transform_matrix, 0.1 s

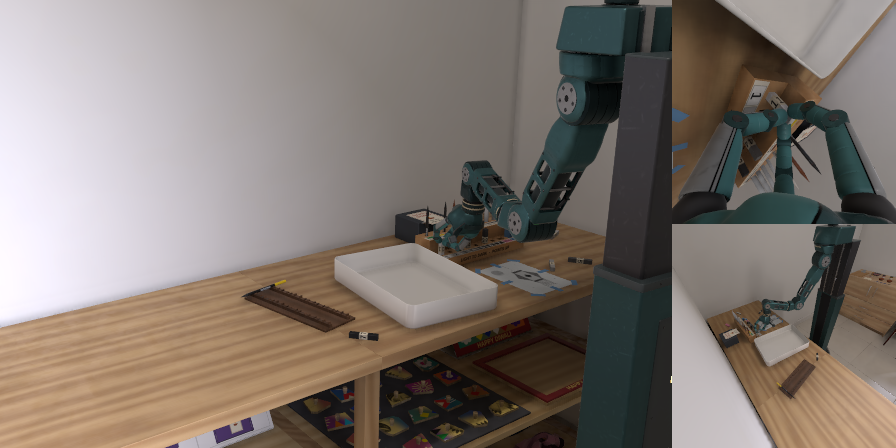R 609 -87 73, 71 2 -70, 70 5 71, 4, tips 0 -4 147, 12 7 151, -11 6 151. Base. Camera -958 1201 747, 82 -49 -30, -51 -86 0
matrix: -0.048 0.701 0.711 0.609 0.999 0.045 0.023 -0.087 -0.016 0.711 -0.703 0.073; gripper: 0.004; thumb: 0.000 -0.004 0.147; index: 0.012 0.007 0.151; middle: -0.011 0.006 0.151
base: 0.000 0.000 0.000

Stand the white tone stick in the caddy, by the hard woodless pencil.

matrix: -0.048 0.702 0.711 0.609 0.999 0.045 0.023 -0.087 -0.016 0.711 -0.703 0.070; gripper: 0.000; index: -0.010 0.000 0.138; middle: 0.011 -0.001 0.138
